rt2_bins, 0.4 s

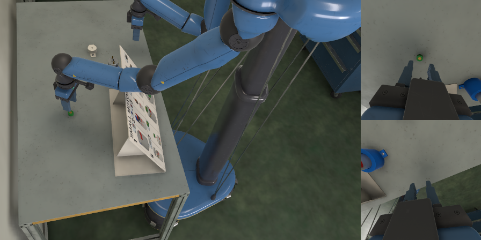R 353 -305 125, 1 0 -100, 0 -100 0, 28. L 584 73 69, -1 0 -100, -26 -97 0, 40. Base. Camera 328 896 1198, -13 -57 -81, -99 0 16

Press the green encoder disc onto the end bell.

0 128 128 128 128 128 128 179 128 130 113 127 128 144 146 128 128 128
